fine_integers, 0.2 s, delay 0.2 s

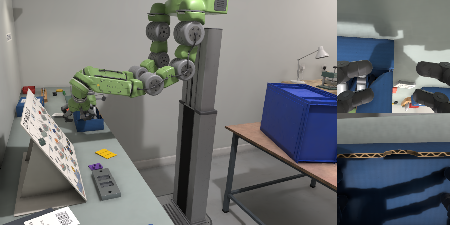R 503 -70 15, 1 0 -100, 0 100 0, 123, tips 19 -69 146, 18 69 146, -18 69 146, -18 -70 146. L 578 74 87, 4 -62 -78, 100 6 0, 46, tips 18 31 130, 18 -31 130, -18 -31 130, -18 31 131. Base. Camera 683 1350 505, -40 -87 -29, -92 40 5
50311,-7048,1527,-14,31345,3,12274,1856,-6946,14638,1842,6928,14609,-1842,6928,14637,-1842,-6981,14646,57751,7443,8699,17757,18792,-6158,4611,1842,3115,13024,1842,-3096,13032,-1842,-3080,13024,-1842,3098,13059,0,0,0

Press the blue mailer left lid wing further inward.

50115,-7182,210,-7,31445,-12,12149,1843,-6887,14675,1842,6914,14642,-1842,6866,14660,-1842,-6862,14689,57780,6564,8556,17714,18693,-6332,4635,1841,3110,13077,1842,-3110,13012,-1842,-3060,13053,-1842,3086,13077,8,3,-4
